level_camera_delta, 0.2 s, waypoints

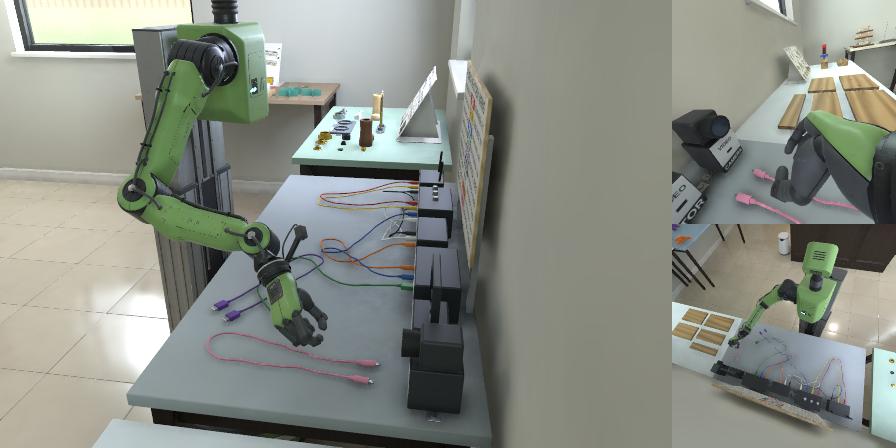R -23 581 798, 68 73 -12, -15 -2 -99, 11, tips 18 28 107, 18 65 108, 7 44 74, -10 40 66. Base. Camera 663, 0 41 91, 100 0 0

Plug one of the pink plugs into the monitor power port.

R536549481508501539499t500501500i500500500m500500500r500500500 B500500500
